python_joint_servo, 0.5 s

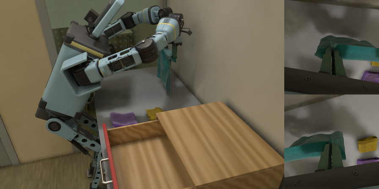R joints 138 12 -85 61 102 -105 -132, 593 -75 285, -1 1 -100, 7 -100 -1, 4. L joints 143 17 -92 68 -71 102 49, 580 98 287, -1 -1 -100, -6 -100 1, 4. Torso joints 351. Base. Camera 198 -1379 793, 12 86 -50, 98 -17 -5
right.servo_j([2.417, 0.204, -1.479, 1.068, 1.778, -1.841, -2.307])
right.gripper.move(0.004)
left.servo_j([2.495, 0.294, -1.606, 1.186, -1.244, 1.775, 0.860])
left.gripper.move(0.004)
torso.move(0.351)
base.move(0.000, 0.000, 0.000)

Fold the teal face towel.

right.servo_j([2.372, 0.319, -1.466, 1.366, 1.777, -1.801, -2.134])
right.gripper.move(0.003)
left.servo_j([2.474, 0.383, -1.608, 1.440, -1.248, 1.716, 1.014])
left.gripper.move(0.000)
